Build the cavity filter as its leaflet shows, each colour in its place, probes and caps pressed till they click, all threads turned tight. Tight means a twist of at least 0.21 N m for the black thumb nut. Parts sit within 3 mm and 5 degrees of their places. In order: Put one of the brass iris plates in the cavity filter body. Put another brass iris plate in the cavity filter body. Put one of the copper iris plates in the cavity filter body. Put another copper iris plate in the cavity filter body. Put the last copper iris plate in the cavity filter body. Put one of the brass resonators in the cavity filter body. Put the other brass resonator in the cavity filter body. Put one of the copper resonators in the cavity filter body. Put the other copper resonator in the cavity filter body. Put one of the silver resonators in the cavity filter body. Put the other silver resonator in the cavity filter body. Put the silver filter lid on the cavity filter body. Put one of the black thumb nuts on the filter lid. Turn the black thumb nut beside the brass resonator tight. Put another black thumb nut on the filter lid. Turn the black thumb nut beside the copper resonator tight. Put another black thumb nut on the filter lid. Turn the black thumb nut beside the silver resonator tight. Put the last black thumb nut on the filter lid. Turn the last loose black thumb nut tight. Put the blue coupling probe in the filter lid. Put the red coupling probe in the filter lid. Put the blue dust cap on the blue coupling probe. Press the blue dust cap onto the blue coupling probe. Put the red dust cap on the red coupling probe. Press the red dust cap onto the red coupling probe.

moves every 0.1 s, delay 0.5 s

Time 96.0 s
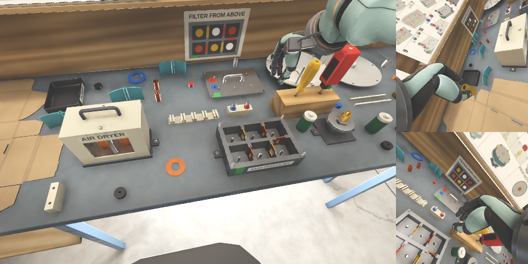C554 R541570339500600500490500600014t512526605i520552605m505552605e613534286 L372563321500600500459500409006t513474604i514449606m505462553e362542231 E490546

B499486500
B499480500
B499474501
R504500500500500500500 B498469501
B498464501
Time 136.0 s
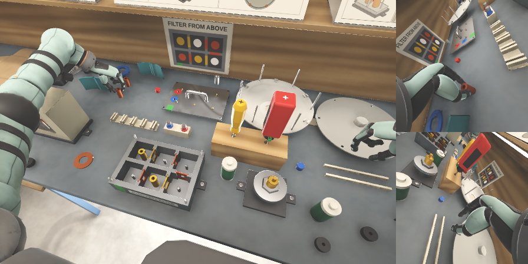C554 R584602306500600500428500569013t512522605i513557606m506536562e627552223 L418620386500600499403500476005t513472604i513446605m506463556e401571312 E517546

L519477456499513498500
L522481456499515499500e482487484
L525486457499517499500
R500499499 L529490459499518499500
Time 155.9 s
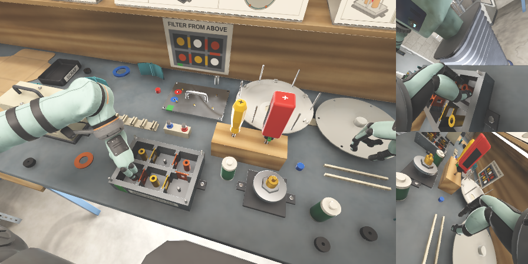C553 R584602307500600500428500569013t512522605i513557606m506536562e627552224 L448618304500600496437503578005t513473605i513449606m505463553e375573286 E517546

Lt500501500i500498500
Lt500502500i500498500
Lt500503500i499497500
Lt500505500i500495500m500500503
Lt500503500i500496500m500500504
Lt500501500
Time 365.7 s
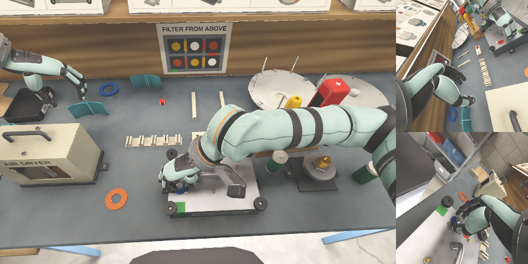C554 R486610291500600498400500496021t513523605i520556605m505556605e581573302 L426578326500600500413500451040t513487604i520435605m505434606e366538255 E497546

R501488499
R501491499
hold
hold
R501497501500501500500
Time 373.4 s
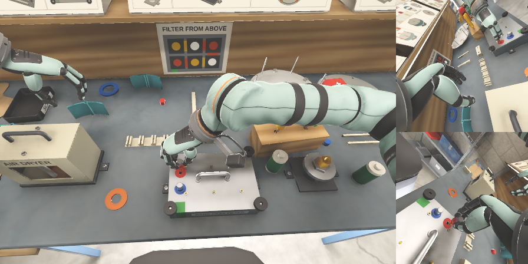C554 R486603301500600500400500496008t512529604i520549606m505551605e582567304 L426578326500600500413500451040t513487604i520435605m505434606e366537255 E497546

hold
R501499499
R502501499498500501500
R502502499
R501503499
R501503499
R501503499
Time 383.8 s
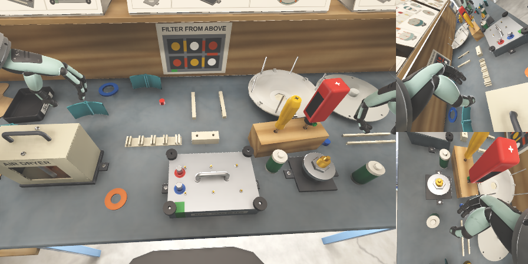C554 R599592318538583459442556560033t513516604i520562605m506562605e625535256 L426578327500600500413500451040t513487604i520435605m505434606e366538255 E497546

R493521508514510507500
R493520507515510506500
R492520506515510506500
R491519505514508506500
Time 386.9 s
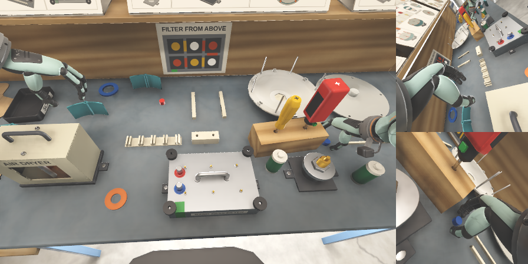C554 R592624331500600500470500595033t513516604i520562605m506562605e627543252 L426578327500600500413500451040t513487604i520435605m505434606e366538255 E497546

Rt499503500i500494500m500495500
Rt499503500i500494500m500495500
Rt500504500i500494500m500495500
Rt500499500m500500499
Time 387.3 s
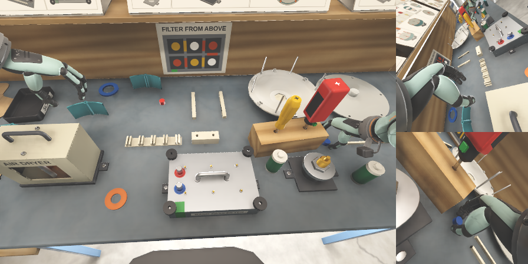C554 R592624331500600500469500595022t513521604i520556606m505556605e627543252 L426578327500600500413500451040t513487604i520435605m505434606e366538255 E497546

Rt501504499i499498499m500498499
Rt501509498i499497498m500497498
Rt501511497i499497498
Rt501509498
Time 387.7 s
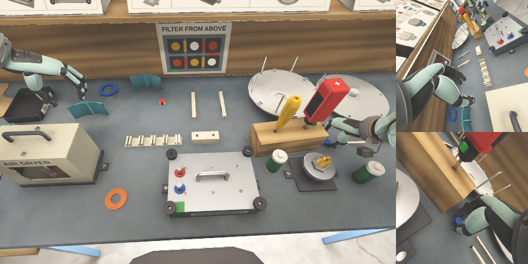C554 R592624331500600500469500595014t513523604i520549606m506551606e627543252 L426578327500600500413500451040t513487604i520435605m505434606e366538255 E497546

Ri499496499m499496499
hold
hold
R503487503500498500500
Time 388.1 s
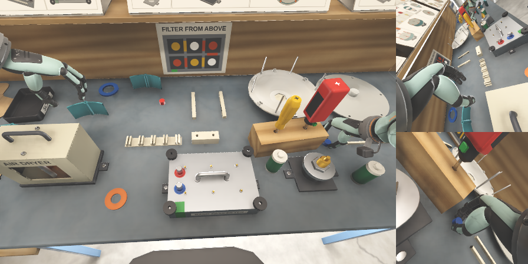C554 R592624331500600500469500595013t513524604i520548606m506550605e627543252 L426578327500600500413500451040t513487604i520435605m505434606e366538255 E497546

R506475508500496499500
R507465514500495499500
R508457519499493500500
R505451520498491500500t500509498i499495498
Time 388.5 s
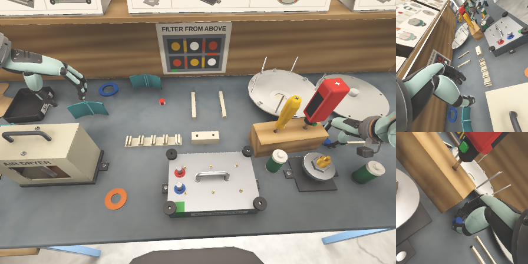C554 R592624331500600500469500595012t513524604i520548606m505550605e627543252 L426578327500600500413500451040t513487604i520435605m505434606e366538255 E497546

R499449518498490499500m500496498
R493448515498490499500t500510497m500495498
R487448511498490499500
R481450507498489498500
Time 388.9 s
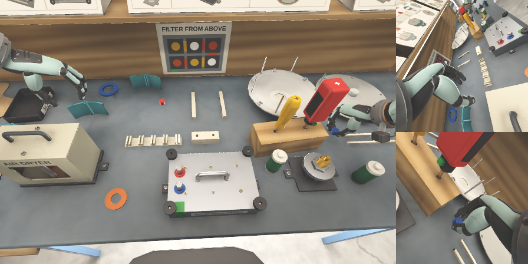C554 R595613336501600499463501593012t513524604i520548606m505550605e627539251 L426578327500600500413500451040t513487604i520435605m505434606e366538255 E497546

R476452504498489498500e492497522
R470455501498489498500e491496522
R464459497498489498500t501511497i499494498e490496522
R460465492498489498500
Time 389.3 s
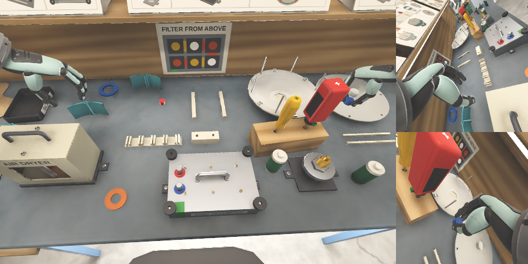C554 R593590343502600496450504586012t512524604i520548605m505550605e625538255 L426578327500600500413500451040t513487604i520435605m505434606e366538255 E497546

R457470488498488499500
R454476485498488499500
R452483483498489498500
R452489480498489499500
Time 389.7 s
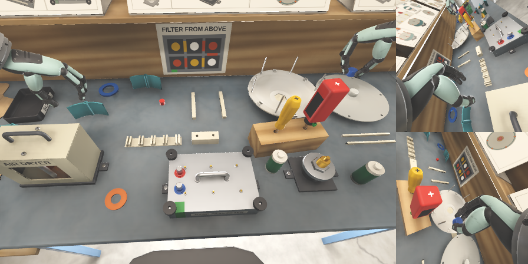C554 R582570345506600494436509576012t512525604i520548605m505550605e622536263 L426578327500600500413500451040t513487604i520435605m505434606e366538255 E497546

R452495478499488499500
R452501476499489499500
R453505475499489500500
R454509474500489501500
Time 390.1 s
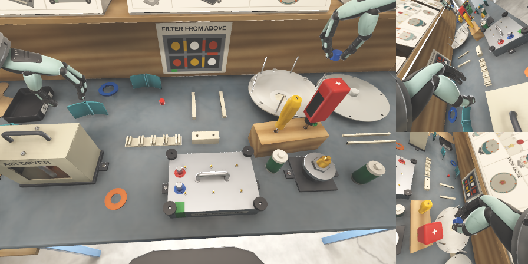C554 R562558340510599492423513563012t512525604i520547605m505550605e618534272 L426577326500600500413500451040t513487604i520435605m505434606e366537255 E497546

R456514473500490501500
R458518473500490501500
R460521473500490502500
R462524473500490502500
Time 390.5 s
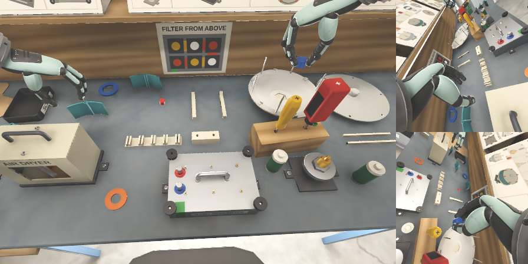C554 R541557330514599493414516549012t512525604i520547605m505550605e612533281 L426578326500600500413500451040t513487604i520435605m505434606e366537255 E497546

R464527473500490502500
R465529473500491503500
R467531474500491504500
R470533474500490504500
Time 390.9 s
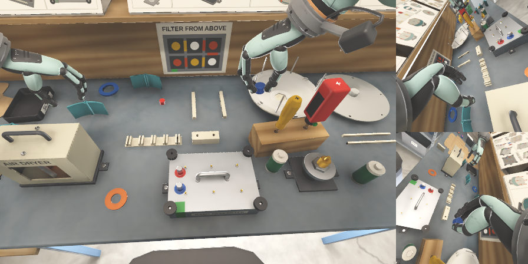C554 R521564319515599496407516534012t512525604i520547605m505550605e604535290 L426578326500600500413500451040t513487604i520435605m505434606e366537255 E497546

R472534474501490504500
R474535475501490505500
R476534476500490506500
R482529480500492505500
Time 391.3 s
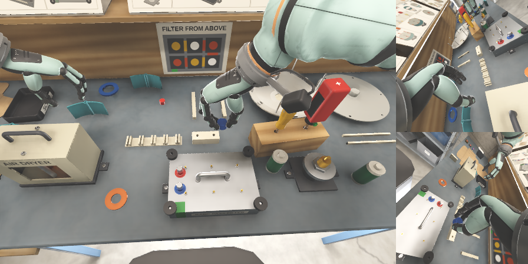C554 R505577307513599498403513520012t512525604i520547605m505550605e595541298 L426578326500600500413500451040t513487604i520435605m505434606e366537255 E497546

R487523485500494504500
R491516489500495504500t500509498i499496499
R495510492500497503500t500508498i499497499m500496498
R498504495
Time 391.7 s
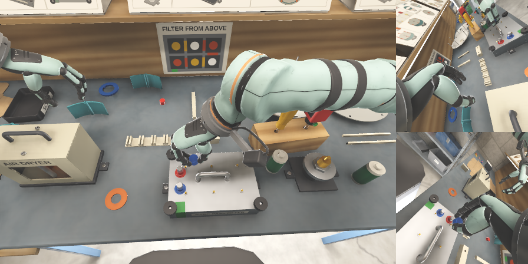C554 R492593296507600500400507504012t512525604i520547605m505550605e585555304 L426578326500600500413500451040t513487604i520435605m505434606e366537255 E497546

R500500498
Rt501508498
hold
hold
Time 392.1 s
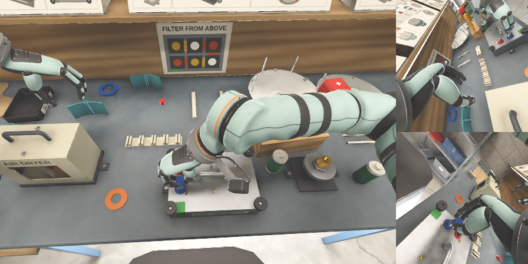C554 R485603290501600500400501495012t512524604i520547605m505550605e580567305 L426578326500600500413500451040t513487604i520435605m505434606e366537255 E497546

hold
R502499499
hold
R502499500
hold
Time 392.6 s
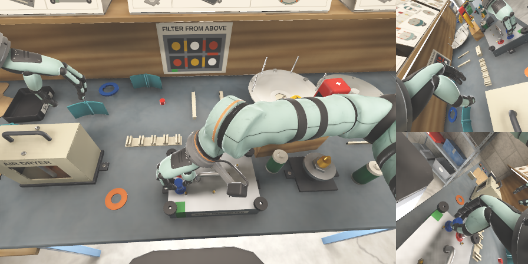C554 R485604290500600500400500495012t512524604i520547605m505550605e580569304 L426578326500600500413500451040t513487604i520435605m505434606e366537255 E497546

hold
hold
hold
hold
hold
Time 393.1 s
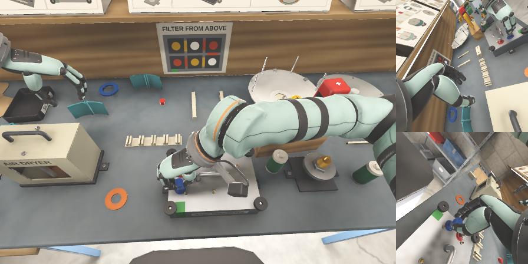C554 R485604290500600500400500495012t512524604i520547605m505550605e580569304 L426578326500600500413500451040t513487604i520435605m505434606e366537255 E497546

R501500499
R500501499499500500500
R500503499
R501504499499499500500
R501504499
R501503499
R501502499
hold
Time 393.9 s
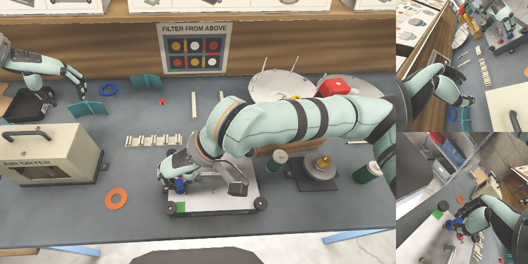C554 R485605290500600500400500495012t512524604i520547605m505550605e580569304 L426578326500600500413500451040t513487604i520435605m505434606e366537255 E497546

hold
Rt501506499i500498499m500497499
Rt500502500i500499500m500499500
Rt500499500i500501500m500501500
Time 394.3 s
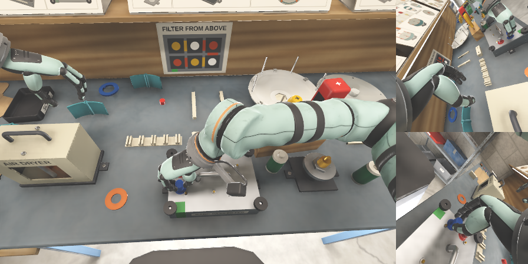C554 R485607290500600499400500494012t512524604i520547605m505550605e580571303 L426578326500600500413500451040t513487604i520435605m505434606e366537255 E497546

Rt500499500i500501500m500501500
Rt500498500i500502500m500502500
Rt500498500i500503500m500503500
Rt500495500i500507500m500507500
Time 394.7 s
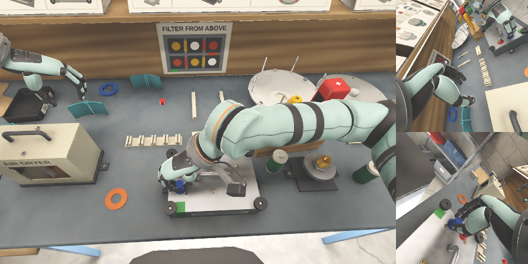C554 R485607290500600499400500494013t512524604i520548605m505550605e580571303 L426578326500600500413500451040t513487604i520435605m505434606e366537255 E497546

Ri500509500
Rt501498500
hold
Rt501501500
Rt500501500
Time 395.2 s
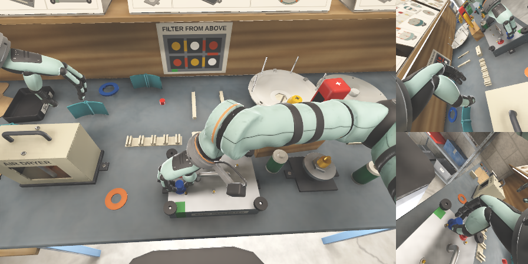C554 R485607290500600499400500494018t512521605i520550606m505553605e580571303 L426578326500600500413500451040t513487604i520435605m505434606e366537255 E497546

hold
R501498499
R501497499
R501491498
R500487498501500500500
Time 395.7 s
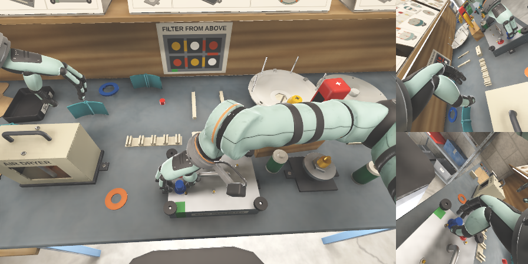C554 R485607290500600499400500494027t513519605i520559606m505559606e580571303 L426578326500600500413500451040t513487604i520435605m505434606e366537255 E497546

R495489499
R490494500501501500500
R489497500
R491500499
R496502499
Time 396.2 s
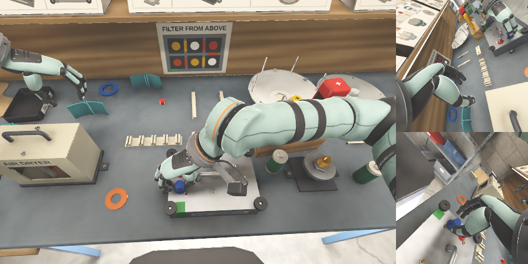C554 R485605290500600499400500494027t513519605i520559606m505559606e580570304 L426578326500600500413500451040t513487604i520435605m505434606e366537255 E497546

R500504499
R501505499
R501506499
R501508499e501512496
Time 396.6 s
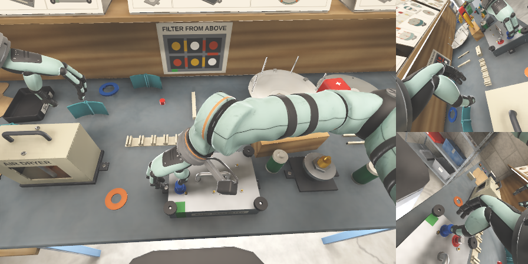C554 R481603290501600500400501495027t513519605i520559606m505559606e576568306 L426578326500600500413500451040t513487604i520435605m505434606e366537255 E497546

R501509500
R501509500
hold
Rt501500501
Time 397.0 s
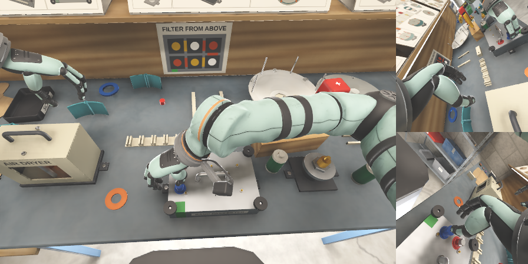C554 R480605290501600500400501495027t513520604i520559606m505559606e574569306 L426577326500600500413500451040t513487604i520435605m505434606e366537255 E497546

hold
R501507500
R501500500t501500501
R501491500
R501486499t501500501
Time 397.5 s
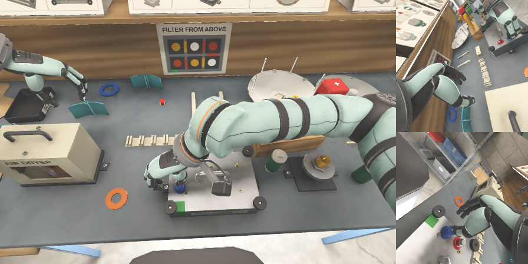C554 R480605291502600500400502495027t512520604i520559606m505559606e574570307 L426578327500600500413500451040t513487604i520435605m505434606e366538256 E497546

R502485498
R502490498t500500499
hold
hold
hold
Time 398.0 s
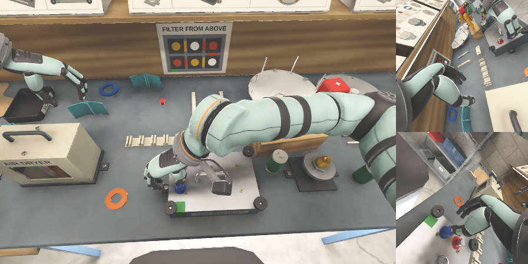C554 R480604290501600500400501495027t513519605i520559606m505559606e574569306 L426578327500600500413500451040t513487604i520435605m505434606e366538255 E497546

R497493505500507499500t500497501i500503500m500503500
R493488510500514499500
R492487512500516499500
R492487513500517499500t500499500
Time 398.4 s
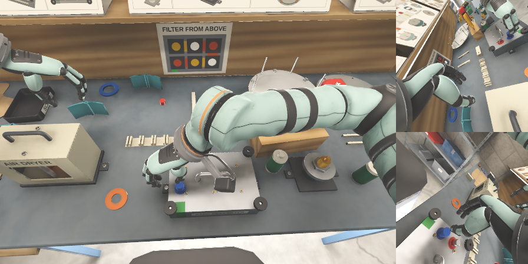C554 R480600290500600500400500495027t513520604i520559606m505559606e574566307 L426578327500600500413500451040t513487604i520435605m505434606e366538255 E497546

R491489515500517501500
R491492518501517502500
R490495521501517502500
R489497524501517502500
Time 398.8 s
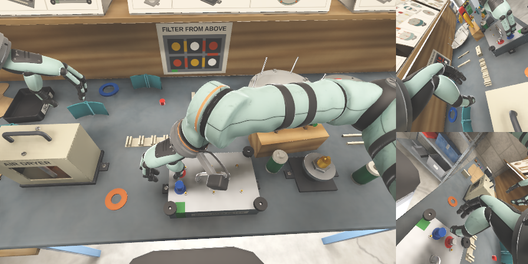C554 R478598293502600500400502506031t513518605i520561606m505561606e572563308 L426578326500600500413500451040t513487604i520435605m505434606e366538255 E497546

R489501529502517502500
R489504534502516503500e489509501
R489508540502515503500e489513500
R490512544502514502500e487513500
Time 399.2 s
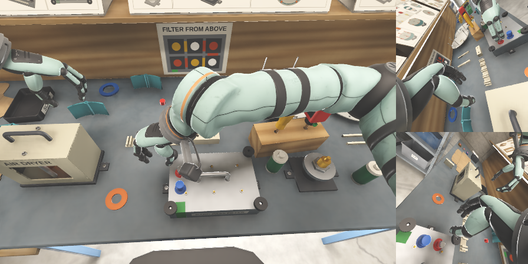C554 R474594300501600499405501532033t513517605i520562606m505562606e568557310 L426578327500600500413500451040t513487604i520435605m505434606e366538255 E497546

R492515546502513501500
R495517546501512501500
R497518546501510500500
R498519545501509500500
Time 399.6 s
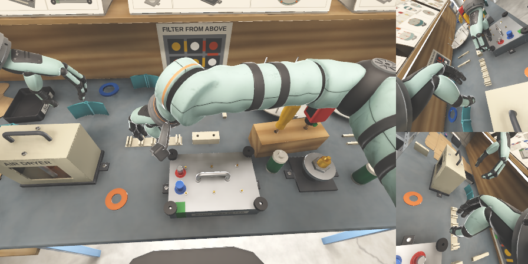C554 R469594313498600501416498555033t513517605i520562606m505562606e563557310 L426578326500600500413500451040t513487604i520435605m505434606e366537255 E497546

R499520545500508500500
R501520545500507499500
R503519540500506499500
R503517535500505500500
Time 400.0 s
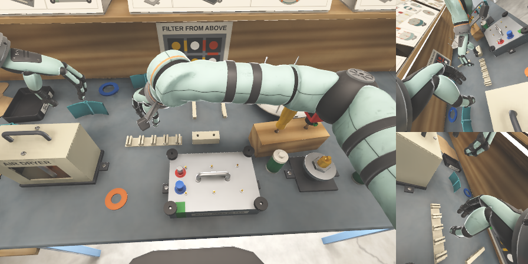C554 R464601334497600502429496571033t513517605i520562606m505562606e557562310 L426577326500600500413500451040t513487604i520435605m505434606e366537255 E497546

R503514529500504500500
R504511524500503499500
R503508517500502499500
R502505510
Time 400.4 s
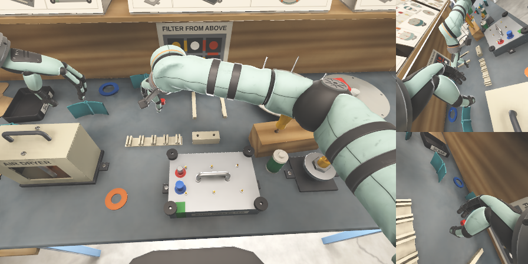C554 R464610354498600501439498579033t513517605i520562606m505562606e549566309 L426577326500600500413500451040t513487604i520435605m505434606e366537255 E497546

R502502504501501500500
hold
hold
R502498499
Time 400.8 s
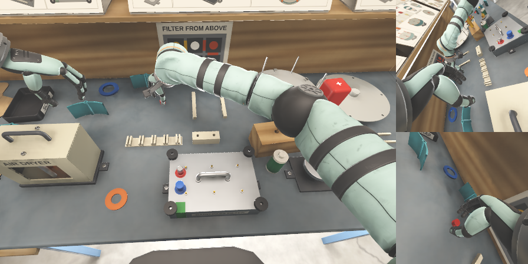C554 R465617368500600500444500583033t513517605i520562606m505562606e540568308 L426577326500600500413500451040t513487604i520435605m505434606e366537255 E497546

hold
hold
hold
hold
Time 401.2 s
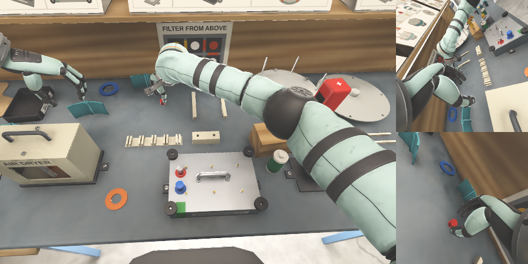C554 R465619371500600500446500584033t513517605i520562606m505562606e537568307 L426577326500600500413500451040t513487604i520435605m505434606e367537255 E497546

hold
hold
R501498498
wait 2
R502504498
R502510498
R501510499
R501507499
R502503498
hold
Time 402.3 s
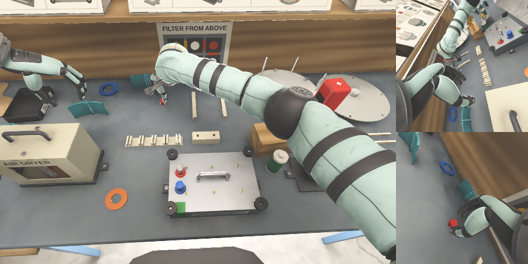C554 R465619371500600500445500584033t513517605i520562606m505562606e537568307 L426577326500600500413500451040t513487604i520435605m505434606e366537255 E497546

hold
Rt500504500i500496500m500497500
Rt500506500i500494500m500494500
Rt500506500i500494500
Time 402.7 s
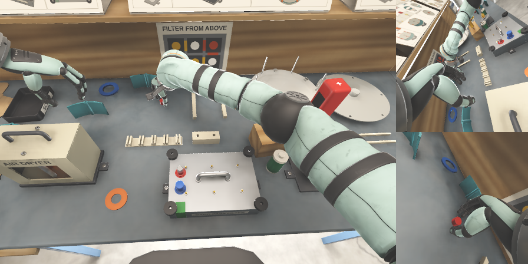C554 R465623371500600500446500584033t513517605i520562606m505562606e536570306 L426577326500600500413500451040t513487604i520435605m505434606e366537255 E497546

Rt500506500i500494500m500494500
Rt500505500i500494500m500494500
Rt500505500i500494500m500494500
Rt500505500i500493500m500494500
Rt500500499i500493499m500499499
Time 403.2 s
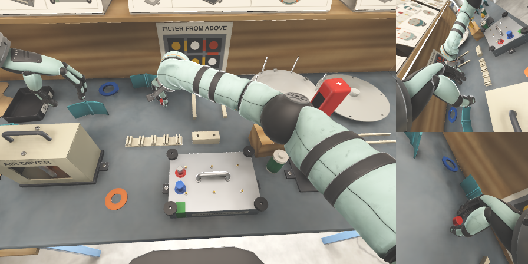C554 R465624371500600500445500584027t513519605i520559606m505559606e536570306 L426577326500600500413500451040t513487604i520435605m505434606e366537255 E497546

Rt500504499i499498499m500498499
R501499499t500509497i499498498m500496498
Rt501514496i499498498m500495498
Rt501510497i499497499m500496498
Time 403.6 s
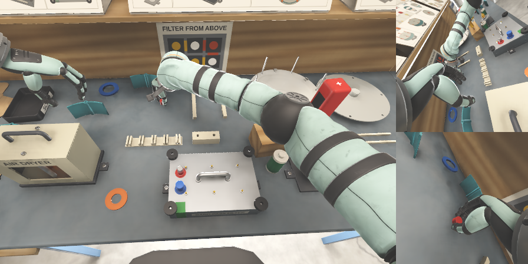C554 R465624371500600500445500584015t513525605i520552606m505553606e536570306 L426577326500600500413500451040t513487604i520435605m505434606e366537255 E497546

Rm500495498
Ri499496499
Rt500508498
hold
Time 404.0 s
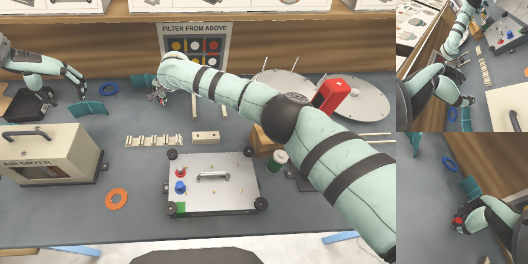C554 R465624372500600500445500584013t513525605i520549605m505551606e536570306 L426577326500600500413500451040t513487604i520435605m505434606e366537255 E497546

hold
R498489493
R493479486499500500500
R487472479
